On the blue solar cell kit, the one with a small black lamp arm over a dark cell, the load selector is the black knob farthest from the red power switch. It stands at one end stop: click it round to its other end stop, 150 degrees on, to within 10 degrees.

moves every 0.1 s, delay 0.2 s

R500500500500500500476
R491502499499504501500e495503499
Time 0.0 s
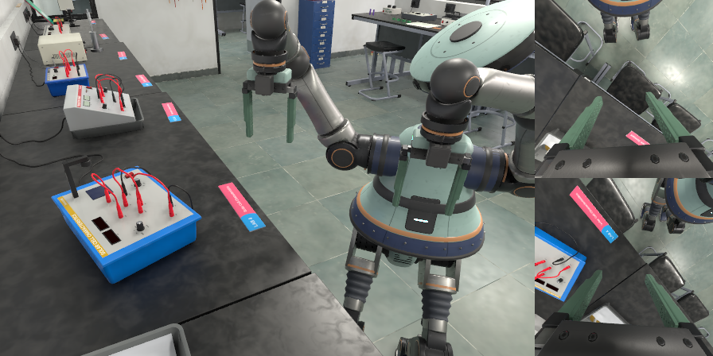C531 R501586433500600499595499468080e516560495 L570603391500600499595500467080e631565421

R476506497498510503500e486509498
R458510495497516505500e480514496
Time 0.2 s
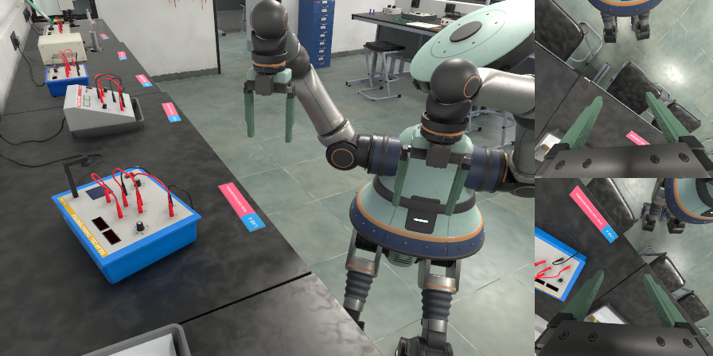C531 R501586433500600499594500467069e516560495 L570603391500600499595500467080e631565421

R447513493496520506500e483513495
R441515492494523507500
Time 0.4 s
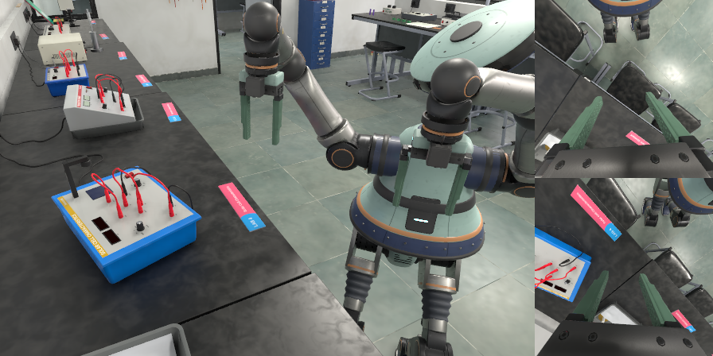C531 R494587432497600497591501458056e514562494 L570603391500600499595500467080e631565421

R440515493493524507500
R438515493492524507500
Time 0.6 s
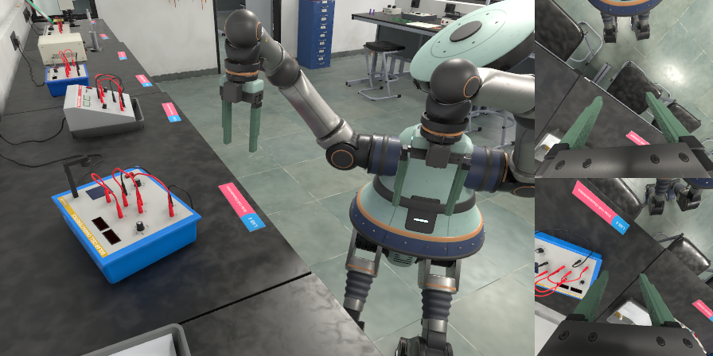C531 R482590431492600495583504444056e509565493 L569603391500600499595500467080e631565421

R439514492492524507500
R440514493492523506500
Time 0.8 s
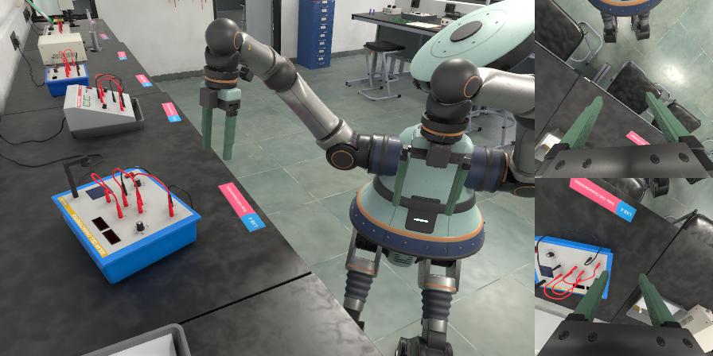C531 R472593430488599492574504433056e507567492 L570603391500600499595500467080e631565421

R438514493490523506500
R445513493491520505500
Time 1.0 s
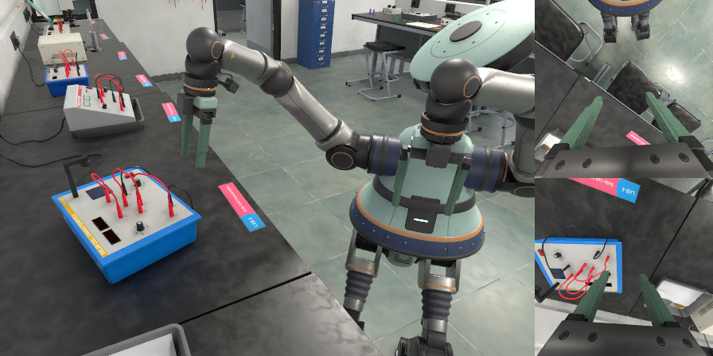C531 R456596428480597489557502418056e505569489 L570603391500600499595500467080e631565421

R459509495493516504500
R476505496495510503500
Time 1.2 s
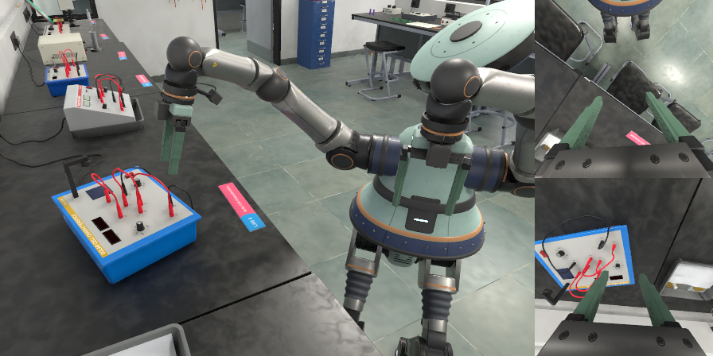C531 R446599427476596486546499411056e502572484 L570603391500600499595500467080e631565421

R490501498
hold
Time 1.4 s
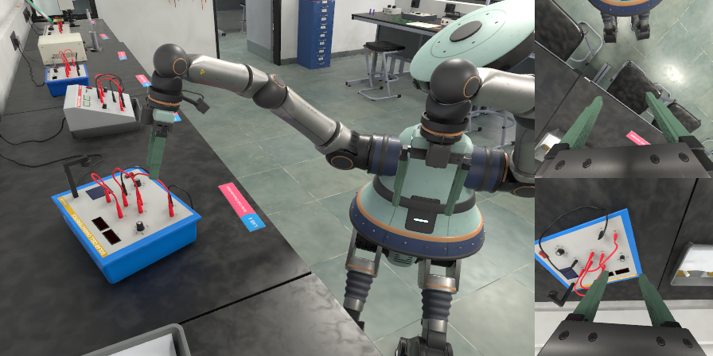C531 R435602426471594484533495406056e501574480 L569603391500600499595500467080e631565421

hold
hold
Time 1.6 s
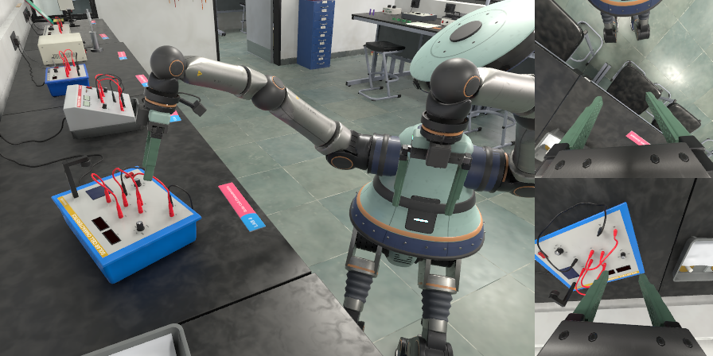C531 R434602425470594484532494405056e500575479 L570602391500600499595500467080e631565421

hold
R493513496501500499475
R486528492502500498500
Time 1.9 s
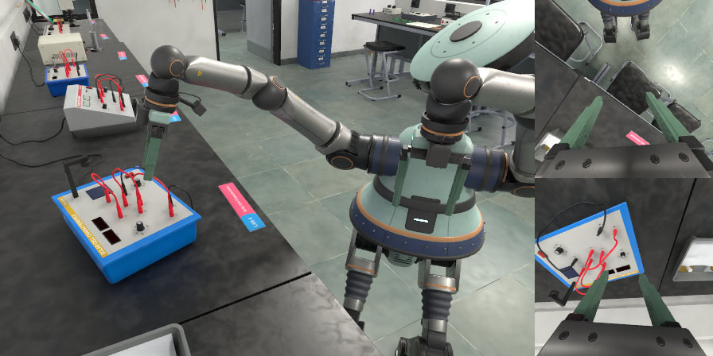C531 R434602425470594484532494405056e500575479 L570603391500600499595500467080e631565421

R482542491502500496500
R483548492502500496500
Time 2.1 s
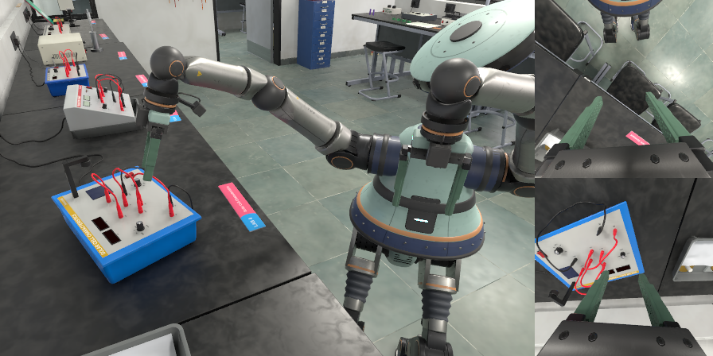C531 R433603425470594484532494405050e500576477 L570602391500600499595500467080e631565421

R487547494502500497500
R491543495502500497500
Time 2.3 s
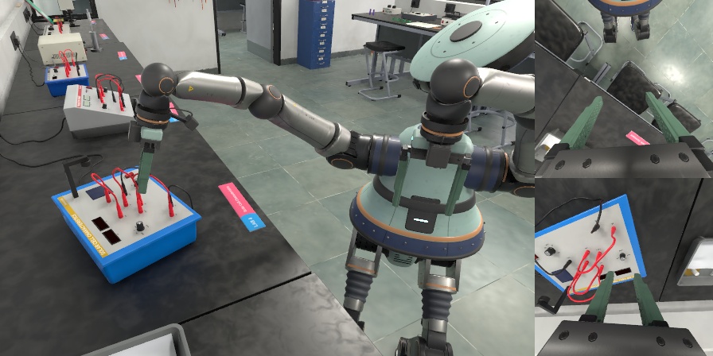C531 R429612422473595486532495405032e497581473 L569603391500600499595500467080e631565421

R496535497501500497500
R498525499501500497500
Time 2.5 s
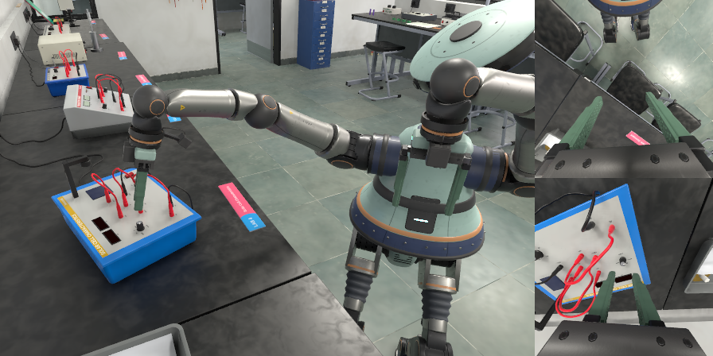C531 R426623421475596487532496405031e495585471 L569603391500600499595500467080e631565421

R500516500
R500510500501500499500
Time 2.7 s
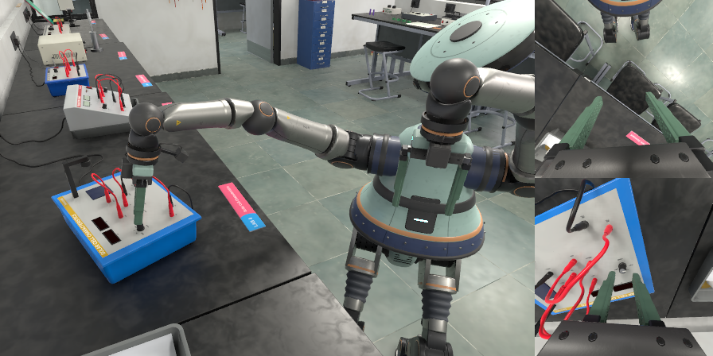C531 R425631420478597488531496405031e493589470 L569603391500600499595500467080e631565421

hold
hold
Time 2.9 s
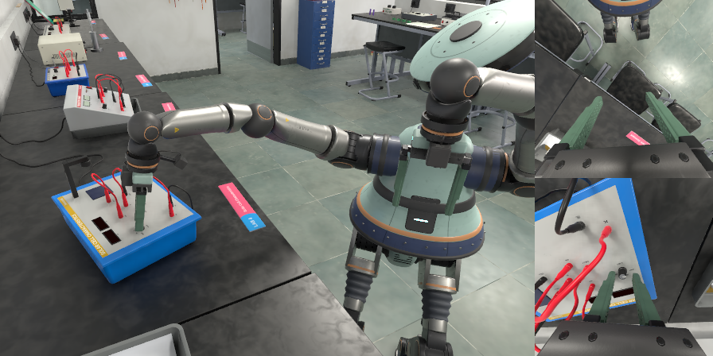C531 R425635420479597489531496405031e493590470 L570603391500600499595500467080e631565421

hold
hold
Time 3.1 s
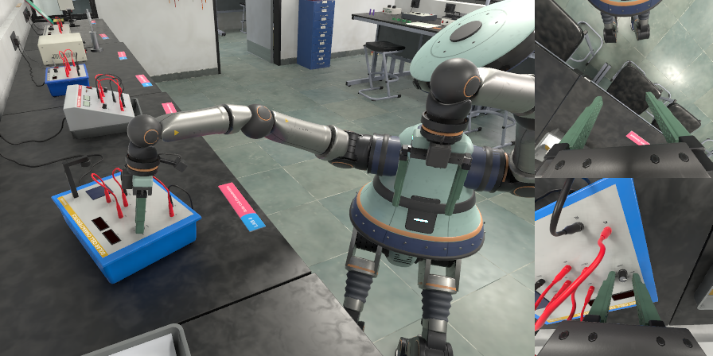C531 R424636421480597490531497405031e493591469 L570603391500600499595500467080e631565421

R500500500500500500469
hold
hold
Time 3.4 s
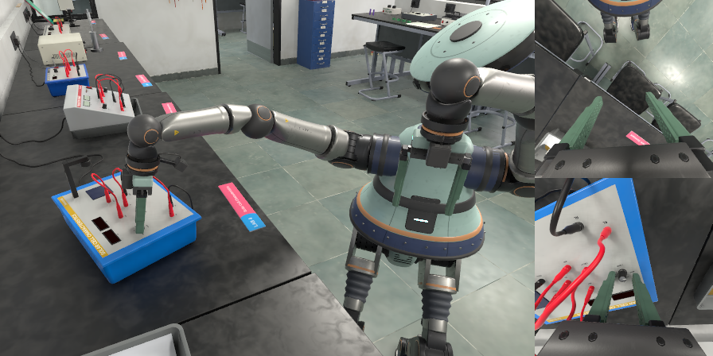C531 R425636420480597490531497405031e493591469 L570603391500600499595500467080e631565421

hold
hold
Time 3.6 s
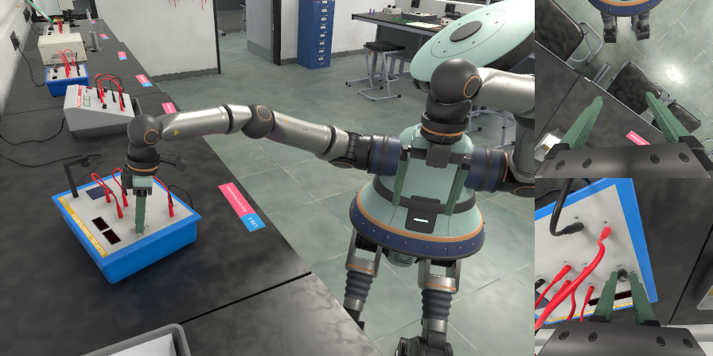C531 R424636421480597490531497405019e493591469 L570603391500600499595500467080e631565421

hold
R501500498499501499500
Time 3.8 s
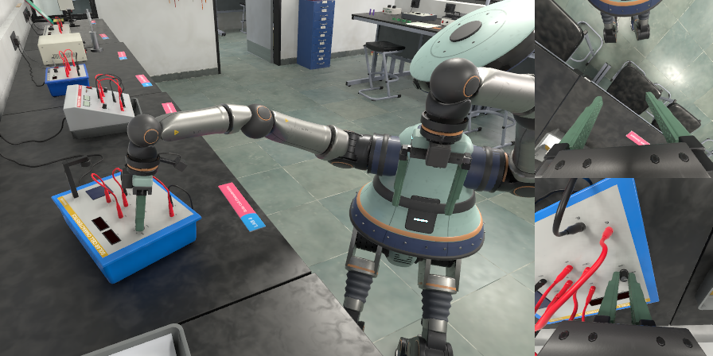C531 R424636421480597490531497405016e493591469 L570603391500600499595500467080e631565421

R501500498497512498500
R501500498494525497500
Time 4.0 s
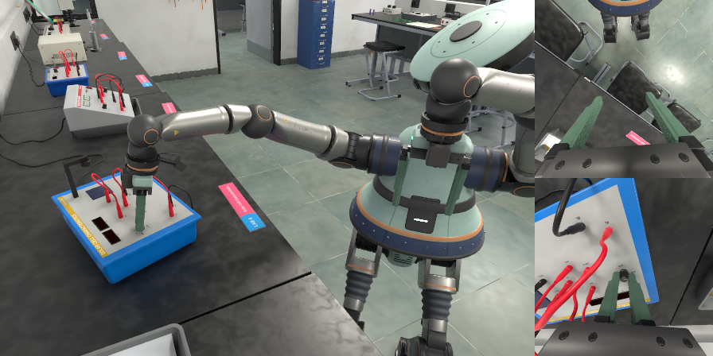C531 R424636421480597490531497405016e493591469 L570603391500600499595500467080e631565421

R501500499490538496500
R501500499488547495500
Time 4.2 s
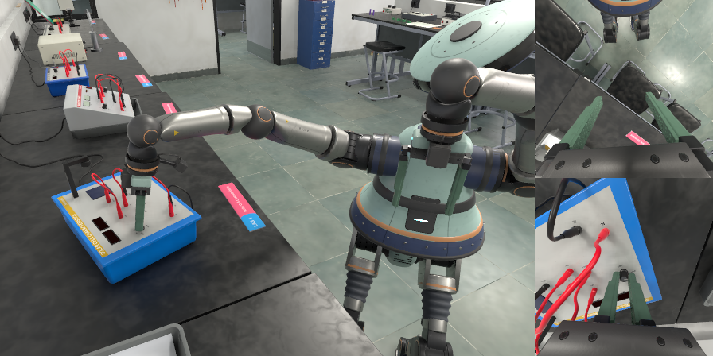C531 R424636421479597491520496402016e493591469 L570603391500600499595500467080e631565421

R501500499488551494500
R501500499488552494500
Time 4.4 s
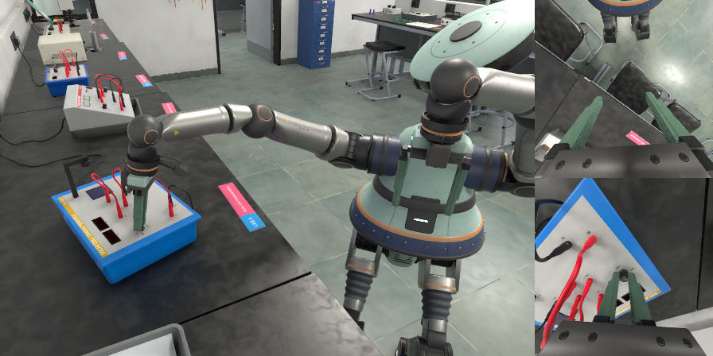C531 R424636421479597491489489401017e493590469 L570603391500600499595500467080e631565421

R501500499488552495500
R500500499488552496500
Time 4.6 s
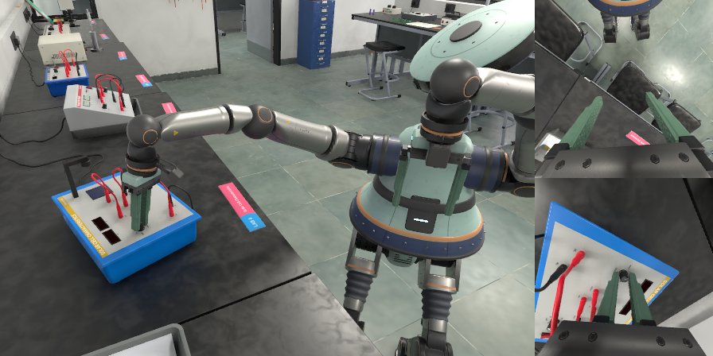C531 R424636421480598491453483414017e493590468 L569603391500600499595500467080e631565421

R500500499488551496500
R500500499488552496500
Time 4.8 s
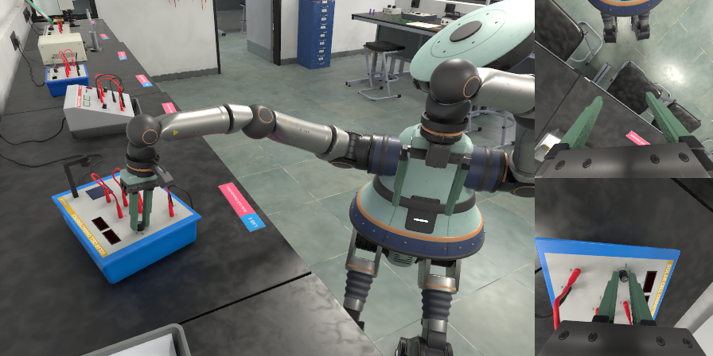C531 R425636421480598491423479439018e493590468 L569603391500600499595500467080e631565421

R500500499489552495500
R500500499489550495500
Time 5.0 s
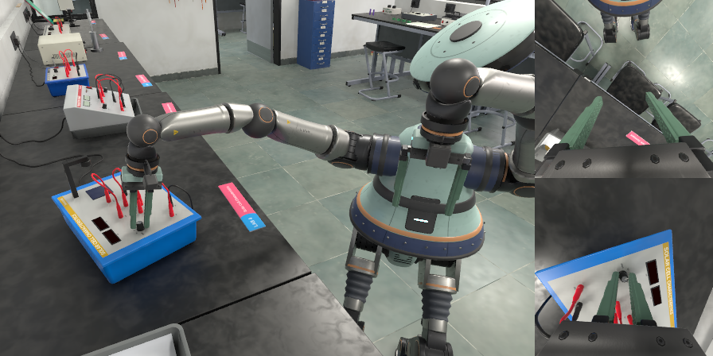C531 R425636421480598490406478475018e494589468 L569603391500600499595500467080e631565421

R500500500490550496500
R500500500490550496500
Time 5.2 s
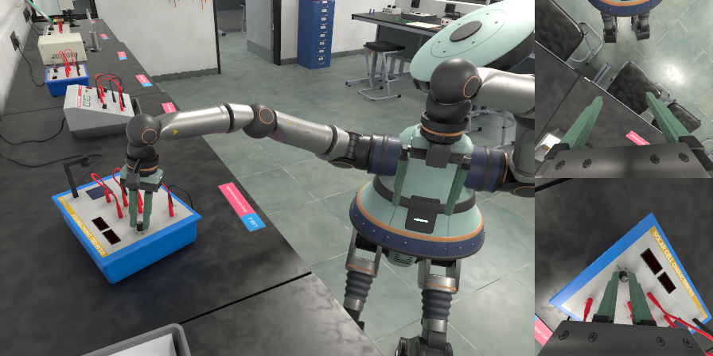C531 R425636421481598490402482513017e494589467 L569603391500600499595500467080e631565421

R500500500492541497500
R501501500495529498500
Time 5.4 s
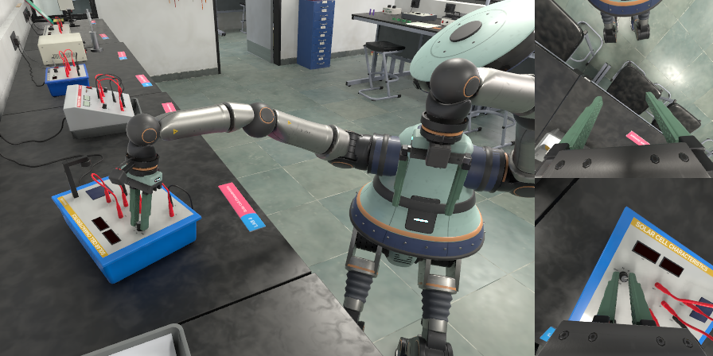C531 R424636421481598489410487541017e494589467 L569603391500600499595500467080e631565421

R501501500497515498500
R501501500499505499500
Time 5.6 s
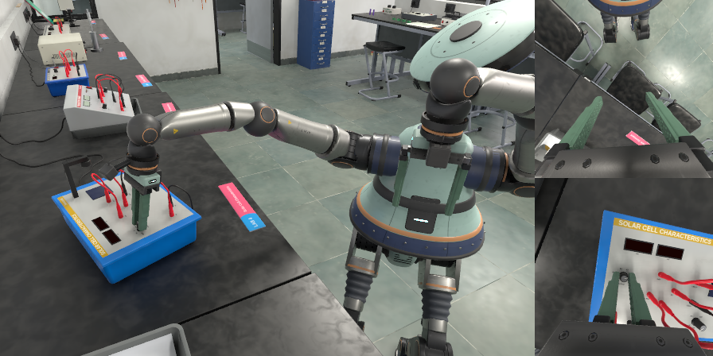C531 R424636421480597489431494572016e494588468 L570603391500600499595500467080e631565421

hold
hold
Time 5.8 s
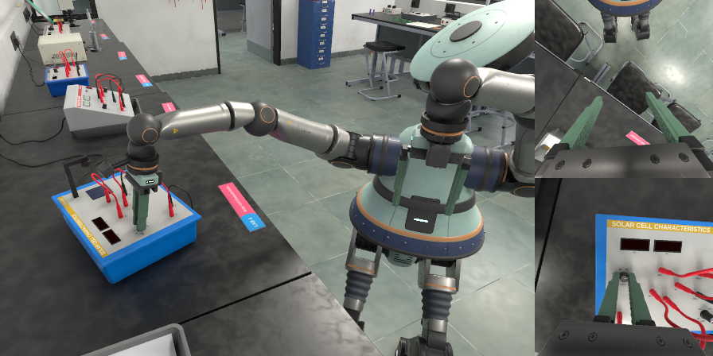C531 R424635421480597489437496577016e494588468 L569603391500600499595500467080e631565421

R501501500501500500527
hold
hold
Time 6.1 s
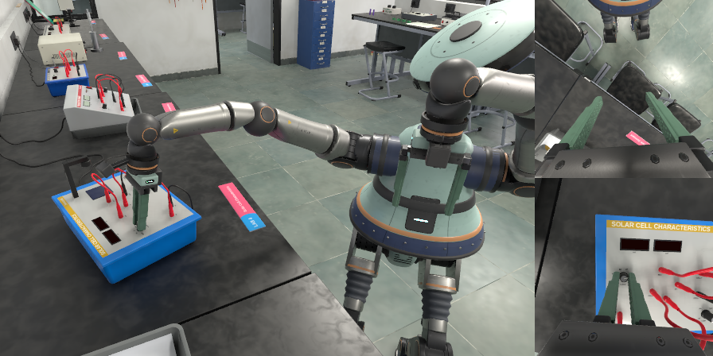C531 R424635421480597489437496578016e494588468 L569603391500600499595500467080e631565421

hold
hold
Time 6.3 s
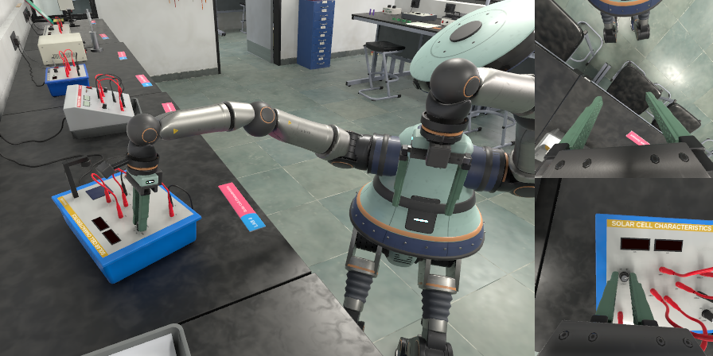C531 R425636421481598489437496578024e494588467 L570603391500600499595500467080e631565421

hold
R500498500
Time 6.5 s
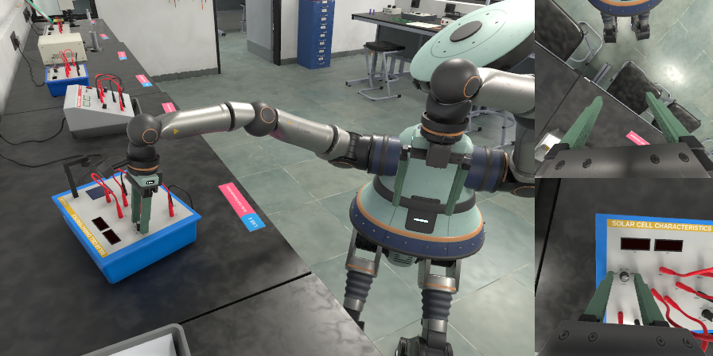C531 R425636421480597489437496578042e494588467 L570603391500600499595500467080e631565421

R501490500500500501500
R502480501499500502500
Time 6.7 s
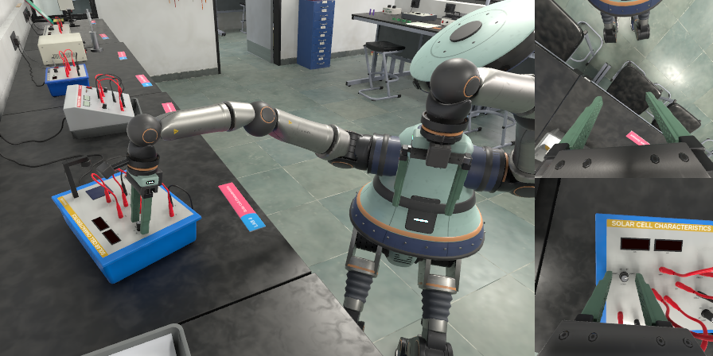C531 R425636421480597489437496578043e494588467 L570603391500600499595500467080e631565421

R504467503498500503500
R506459504498500504500
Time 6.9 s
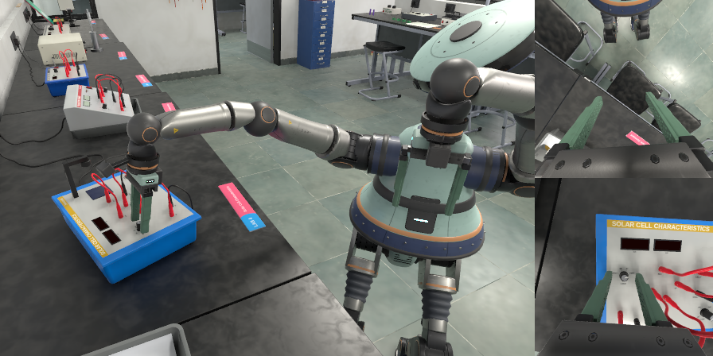C531 R425634421480597489437495578043e495588467 L569603391500600499595500467080e631565421

R510452505498500504500
R512452506498500504500
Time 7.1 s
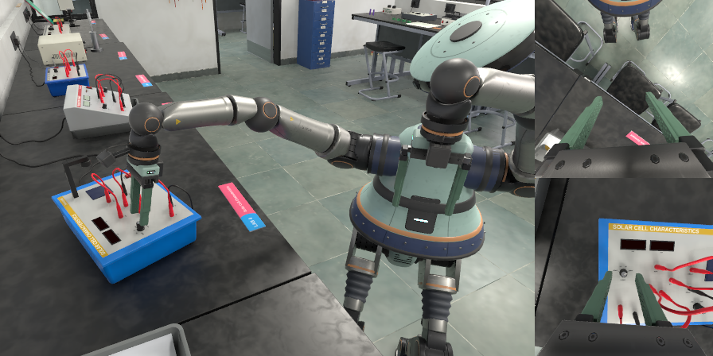C531 R425628421478597488437495578043e496585469 L570603391500600499595500467080e631565421

R511460506499500503500
R508473505499500502500
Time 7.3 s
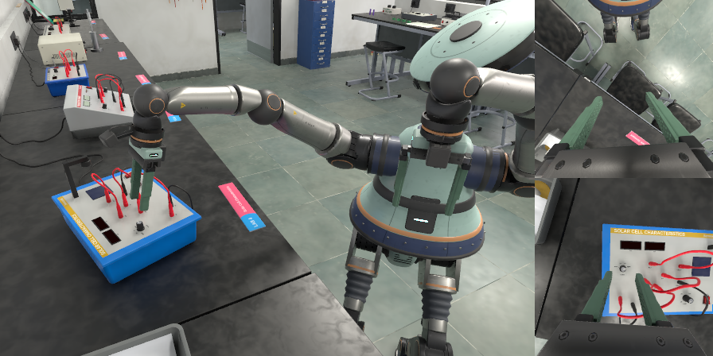C531 R427617422475596486437495578043e499580470 L570603391500600499595500467080e631565421

R504487502
hold
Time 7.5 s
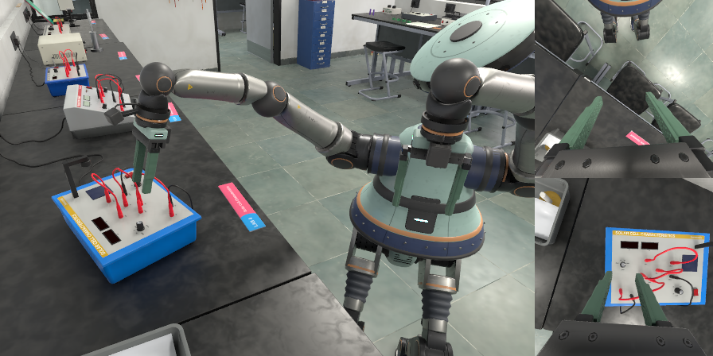C531 R430608424472595485438494578043e501576471 L570602391500600499595500467080e631565421

R500500500
hold
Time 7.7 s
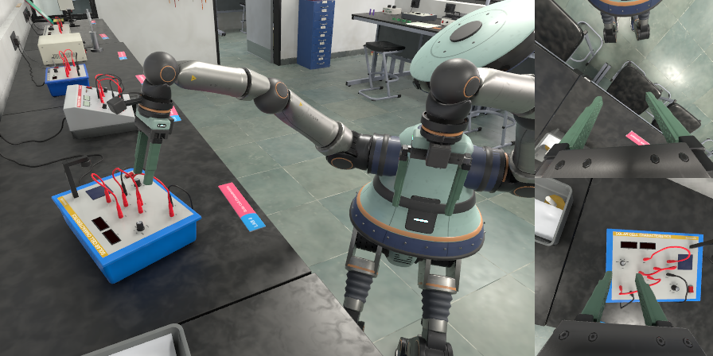C531 R431604424471594484438494578043e502575472 L570603391500600499595500467080e631565421

hold
hold
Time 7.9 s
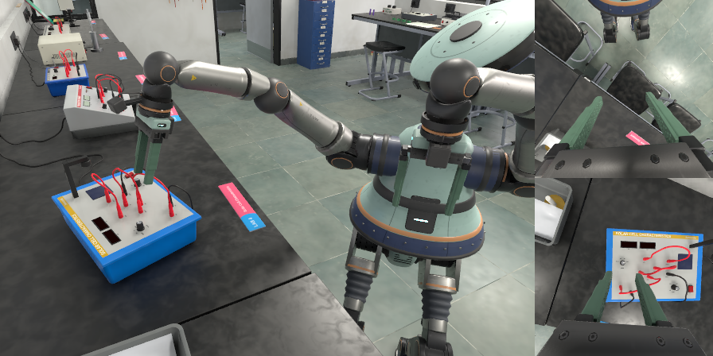C531 R431604424471595485438494578043e502575472 L569603391500600499595500467080e631565421

hold
hold
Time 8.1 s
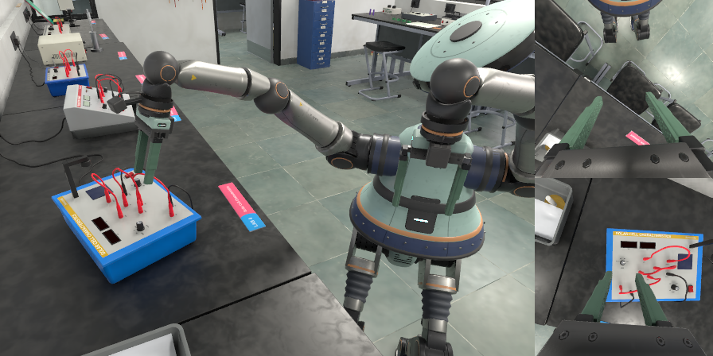C531 R431604424471595485438494578043e502575472 L570603391500600499595500467080e631565421

hold
hold
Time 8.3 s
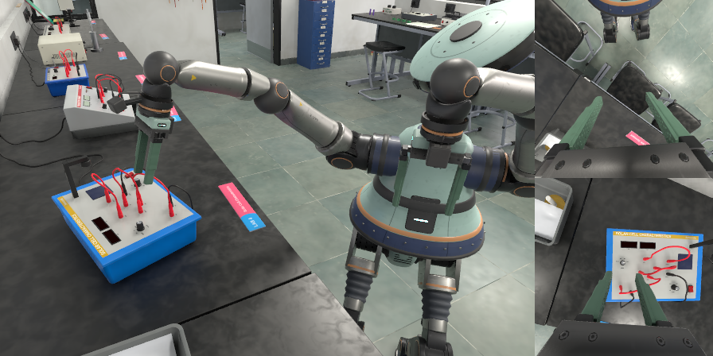C531 R431604424471595485438494578043e502575472 L570603391500600499595500467080e631565421

hold
hold
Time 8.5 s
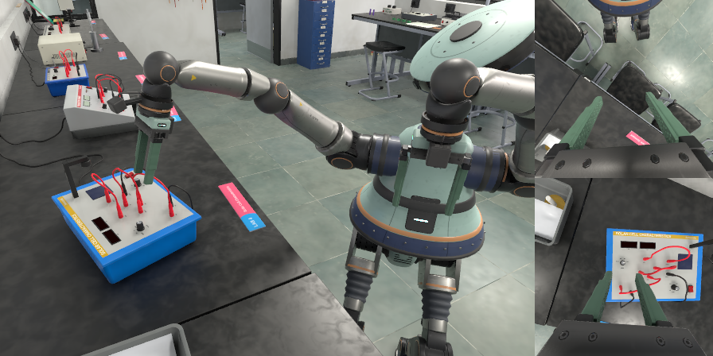C531 R431604424471595485438494578043e502575472 L570603391500600499595500467080e631565421

done
